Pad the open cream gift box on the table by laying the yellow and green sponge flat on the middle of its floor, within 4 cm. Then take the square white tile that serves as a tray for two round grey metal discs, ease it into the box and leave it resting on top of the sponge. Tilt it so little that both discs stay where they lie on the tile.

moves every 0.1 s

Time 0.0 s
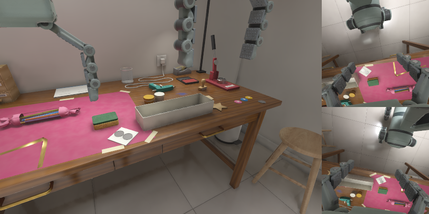C528 R523513309500600500410500456116e602475287 L458527297500600500410500456116e395479242

hold
hold
R502499501500501501500
R504498504500503502500
R507498506500504504500e508506496
R509498508499505505500e512508494
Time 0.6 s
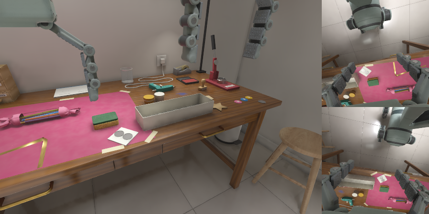C528 R525512311496600500408496460116e604477286 L458527297500600500410500456116e395479242

R512497510499507506500e514511494
R515497512499508507500e517515494
R518497514498509509500e519519493
R519498515497510510500e520521493
R520500516497511511500e521525494
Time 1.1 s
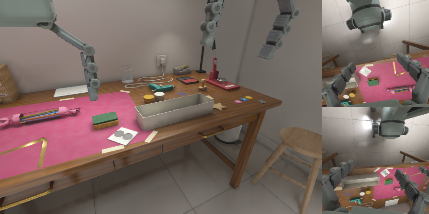C528 R534511318478598498405478477116e614486283 L458527297500600500410500456116e395479242

R521503517497511512500e521530495
R522505519496510513500e520534497
R520508520494510514500e518536499
R517511520493509514500e515538503
R514515521492508514500e511541507
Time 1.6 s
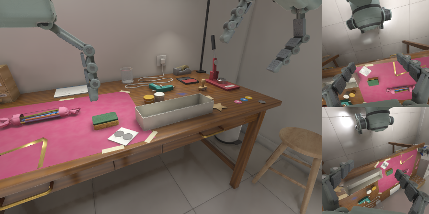C528 R545515329452587494412452498116e624506282 L458527297500600500410500456116e395479242

R509518522492507514500e507543511
R502521522491505514500e503543514
R494522521490503513500e498541519
R486523521490501512500e492540524
R477523520490499511500e486538528 Le500500501
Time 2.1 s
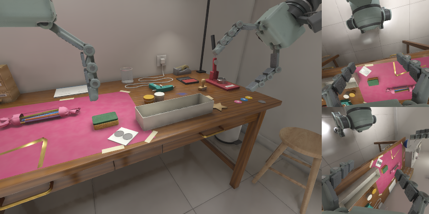C528 R542527341430570482428432514116e624530292 L458527297500600500410500456116e395479242

R468523518490497509500e481534531
R459519516491495507500e474529535
R452517513492493505500e469522537
R447515509493492502500e465514537
R444514505496492499500e462507536
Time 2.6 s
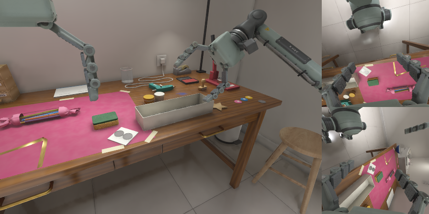C528 R517537348428559463432428517116e608545312 L458527297500600500410500456116e395479242

R442513502499491497500e460499534
R443514501502491495500e460491531
R447515501506491492500e461485527
R452516500510491490500e461479524
R458516501512491489500e464476519
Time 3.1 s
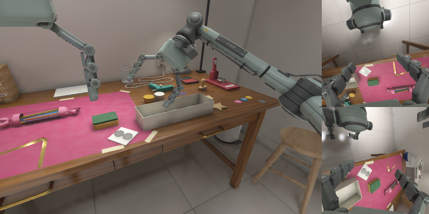C528 R488545348446572457421439497116e585539329 L458527297500600500410500456116e395479242

R464516504514492489500e465475516
R470515506515492489500e468472511
R475512507515493488500e469469508
R480510509516494488500e472472505
R484507511516494489500e475471502
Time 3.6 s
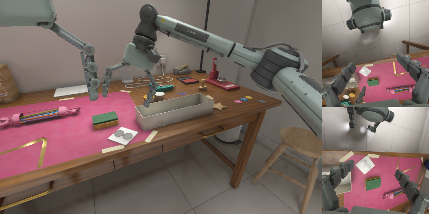C528 R473552352471592474412463470116e566523335 L458527297500600500410500456116e395479242

R489504512515495489500e477472500
R492502513514496489500e479474498
R494500513513497491500e482475497
R496498512512497492500e487477495
R498496511511497493500e488479495
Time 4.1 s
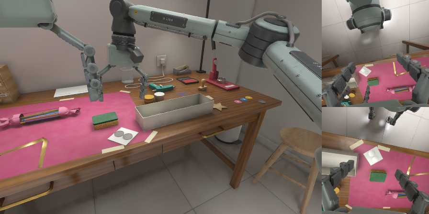C528 R469552359490599496410489458116e555509334 L458527297500600500410500456116e395479242

R499496510509498494500e489484496
R500496508507499495500e492487496
R501497506505500496500
R500498504503500498500
hold
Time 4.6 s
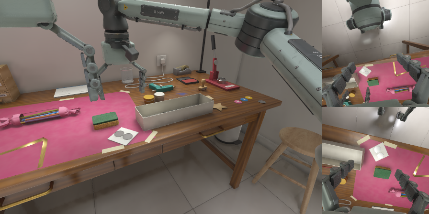C528 R469550362497600506410500456116e551503332 L458527297500600500410500456116e395479242

hold
R495503503
R488506508
R478511514500499499500
R469516519501499500496
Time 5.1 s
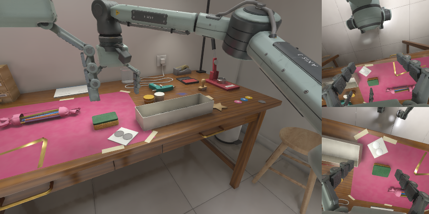C528 R462554367497600505411500455116e544504332 L458527297500600500410500456116e395479242

R465522522
R465525523
R468528521
R473529518
R482524513
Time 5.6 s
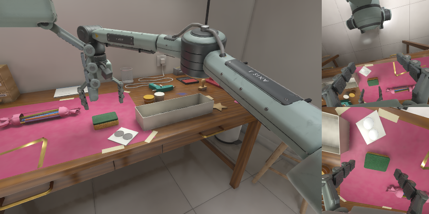C528 R445568377497600505411500455112e521513331 L458527297500600500410500456116e395479242

R490517508
R496509504501500500500
hold
hold
hold
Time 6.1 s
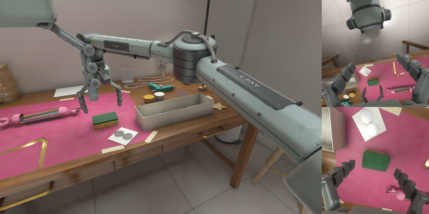C528 R443571379497600506411500455112e517516330 L458527297500600500410500456116e395479242

hold
R500505499
R500513499
R499522500
R498527500
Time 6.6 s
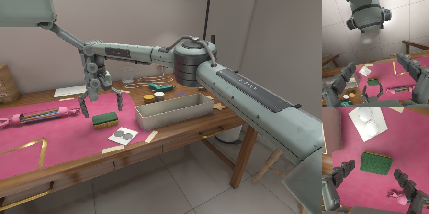C528 R443578379497600506411500455112e518519331 L458527297500600500410500456116e395479242

R499524500
R500516501
R500508501
hold
hold
R500499500500500500471
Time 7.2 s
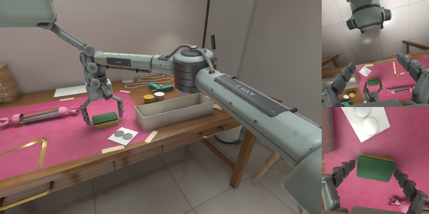C528 R443584379497600506411500455112e518522331 L458527297500600500410500456116e395479242

hold
hold
hold
hold
hold
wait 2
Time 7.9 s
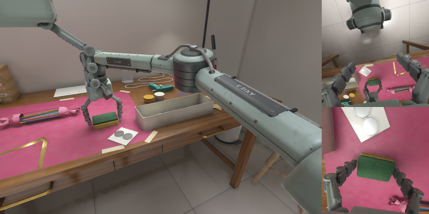C528 R443584379497600506411500455099e518522331 L458527297500600500410500456116e395479242

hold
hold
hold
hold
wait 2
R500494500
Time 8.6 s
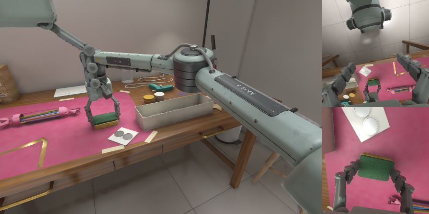C528 R443583379497600506411500455084e518522331 L458527297500600500410500456116e395479242

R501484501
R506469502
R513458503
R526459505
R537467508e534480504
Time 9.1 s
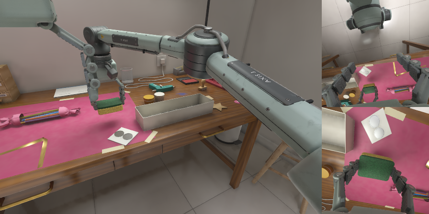C528 R451565381497600507411500455088e523514332 L458527297500600500410500456116e395479242

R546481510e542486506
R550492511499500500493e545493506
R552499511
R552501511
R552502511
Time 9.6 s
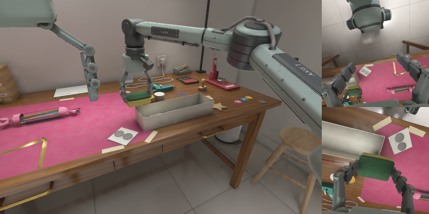C528 R479562387496600506411500455088e548510334 L458527297500600500410500456116e395479242

R552502512500501499500
R552502512
R552502511
R551502511
R548502510
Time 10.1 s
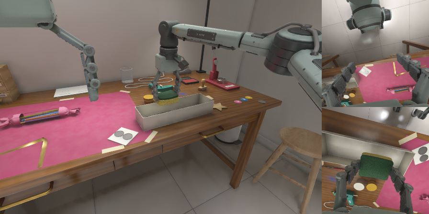C528 R507563393497600507410500456082e569513332 L458527297500600500410500456116e395479242

R536502508
R522501505
R510501502
hold
R500500500
hold
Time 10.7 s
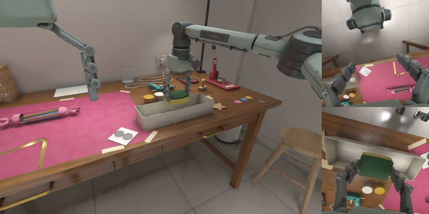C528 R516564395497600506410500456082e576514330 L458527297500600500410500456116e395479242

R500501500
R499506501
R499513502e499502501
R499523502e500504501
R499529501
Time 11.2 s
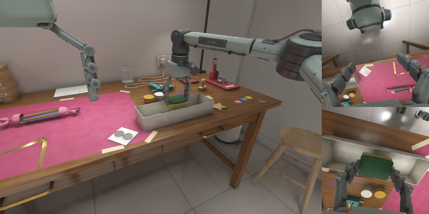C528 R516571396497600506410500456082e576515331 L458527297500600500410500456116e395479242

R500531500
R501529500
R501521500
R500513500500499501526
R499506500
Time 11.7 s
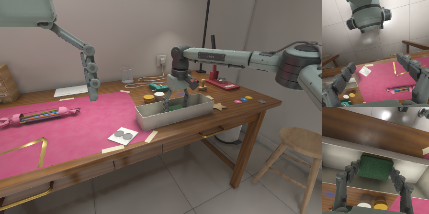C528 R516583396497600506411500455083e577521331 L458527297500600500410500456116e395479242

R500502500500500500500
R500501500
hold
hold
hold
hold
